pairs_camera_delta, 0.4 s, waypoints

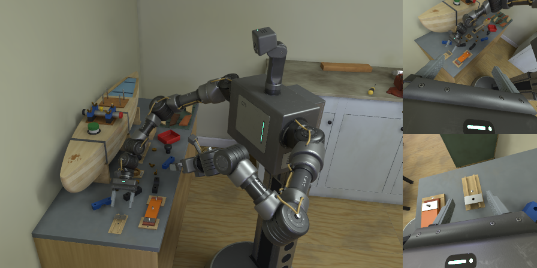R -371 331 1739, -10 95 -29, -99 -8 8, 74. L -47 105 1331, -40 9 91, 89 -19 41, 110. Base. Camera 1273, 4 -85 -52

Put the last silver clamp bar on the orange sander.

R: position x=-7 y=+49 z=+9 rotation rx=+0.1 ry=+0.0 rz=+0.2 | L: position x=+0 y=+0 z=+0 | base forward=+0 left=+0 turn_left=+0.0
